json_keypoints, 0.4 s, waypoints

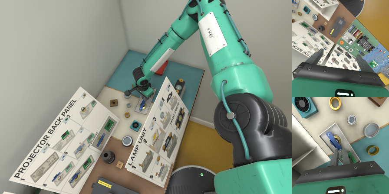R 303 -608 48, -1 0 -100, 65 -76 -1, 13. L 551 -82 474, 0 0 -100, 0 100 0, 110. Base. Camera 286 -143 853, 1 -50 -86, -99 8 -6
{"right": {"points": [303.4, -607.6, 168.3, 291.9, -595.2, 48.4, 313.2, -619.9, 48.3]}, "left": {"points": [550.7, -82.0, 593.6, 550.5, -16.8, 473.7, 550.5, -146.8, 473.4]}, "base": [0.0, 0.0, 0.000]}

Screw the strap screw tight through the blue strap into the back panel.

{"right": {"points": [302.9, -608.2, 171.0, 286.0, -607.3, 51.1, 318.6, -608.5, 50.9]}, "left": {"points": [550.8, -82.1, 593.4, 550.6, -16.8, 473.6, 550.6, -146.8, 473.3]}}
